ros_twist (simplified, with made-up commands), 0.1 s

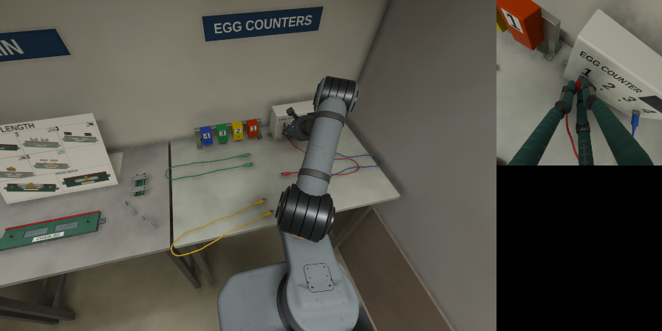R 754 -208 74, 70 10 -71, 71 -27 65, 17. Base. Camera 14 152 809, 61 -14 -78, -23 -97 0

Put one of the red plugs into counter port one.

twist: {linear: {x: 0.000, y: 0.000, z: 0.000}, angular: {x: 0.00, y: 0.00, z: 0.00}}
gripper: {position: 0.032}
cmd_vel: {linear: {x: 0.000, y: 0.000}, angular: {z: 0.00}}
